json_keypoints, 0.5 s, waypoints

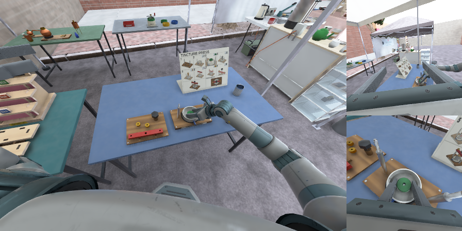R 635 -29 45, 41 54 -73, 80 -60 0, 51. L 371 438 515, 76 -65 -7, -65 -76 5, 128. Base. Camera 128 13 663, 60 9 -79, 16 -99 0
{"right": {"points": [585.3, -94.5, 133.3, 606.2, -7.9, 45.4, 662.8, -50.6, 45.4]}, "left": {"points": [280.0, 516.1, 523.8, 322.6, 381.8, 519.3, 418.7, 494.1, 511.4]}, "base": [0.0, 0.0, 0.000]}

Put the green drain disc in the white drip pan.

{"right": {"points": [584.9, -95.2, 130.8, 602.4, -5.5, 43.2, 666.8, -54.5, 43.2]}, "left": {"points": [279.6, 516.1, 524.0, 322.1, 381.7, 519.5, 418.3, 494.0, 511.5]}, "base": [0.3, -0.2, 0.000]}
